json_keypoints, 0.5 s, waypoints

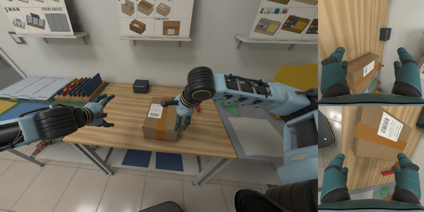R 429 -181 211, 39 2 -92, 92 -11 39, 112, tips 18 -66 131, 19 66 131, -19 66 131, -19 -66 131. L 517 118 219, 74 -28 -61, 58 -21 79, 112, tips 19 66 131, 19 -66 131, -19 -66 131, -19 66 131. Base. Head -14 43. Camera 134 -20 564, 71 -18 -68, -25 -97 0
{"right": {"points": [381.5, -183.0, 321.9, 368.3, -173.2, 186.0, 488.8, -188.0, 237.0], "thumb": [18.5, -66.2, 131.3], "index": [18.6, 66.4, 131.2], "middle": [-18.6, 66.0, 131.1], "ring": [-18.6, -66.0, 131.0]}, "left": {"points": [428.6, 151.2, 292.9, 555.4, 104.5, 271.4, 479.5, 131.8, 167.3], "thumb": [18.6, 66.0, 130.9], "index": [18.6, -65.7, 130.8], "middle": [-18.6, -65.7, 131.0], "ring": [-18.6, 65.8, 131.2]}, "base": [0.0, 0.0, 0.000], "head": [-0.249, 0.749]}

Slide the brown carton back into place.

{"right": {"points": [337.5, -327.7, 343.6, 324.1, -312.9, 208.2, 442.0, -291.6, 263.0], "thumb": [18.5, -66.2, 131.4], "index": [18.6, 66.5, 131.1], "middle": [-18.6, 66.5, 130.8], "ring": [-18.6, -66.0, 131.1]}, "left": {"points": [428.4, 150.8, 292.9, 555.3, 104.2, 271.5, 479.3, 131.5, 167.4], "thumb": [18.6, 66.3, 130.8], "index": [18.6, -66.1, 130.7], "middle": [-18.6, -66.1, 130.9], "ring": [-18.6, 66.2, 131.1]}, "base": [0.1, 0.0, 0.000]}
